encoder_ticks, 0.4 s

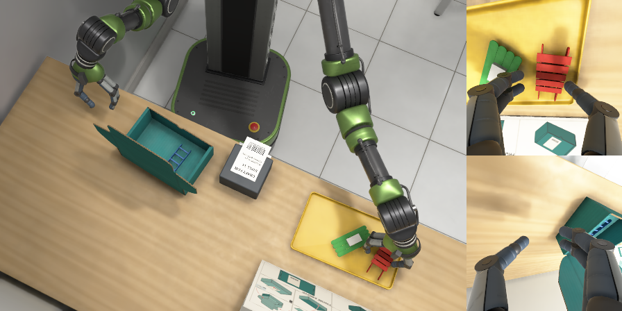R joints 13 -6 136 -18 -99 -110, 458 -288 93, 37 28 -89, -19 96 22, 48, tips 0 -33 145, 12 31 146, -12 32 147. L joints 30 45 53 -17 -64 -135, 689 583 35, 14 -12 -98, 36 93 -6, 63, tips 0 41 145, 12 -40 146, -12 -39 146. Torso joints 588. Base. Camera 994 202 1489, -32 -6 -95, -23 97 2
2192,1984,3597,1844,916,796,48,0,-33,145,12,31,146,-12,32,147,2393,2561,2647,1851,1323,513,63,0,41,145,12,-40,146,-12,-39,146,588,0,0,2048

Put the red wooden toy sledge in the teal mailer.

2191,1985,3596,1843,916,797,48,0,-33,145,12,32,146,-12,32,146,2392,2560,2619,1846,1350,524,64,0,41,145,12,-40,146,-12,-40,146,588,0,0,2048
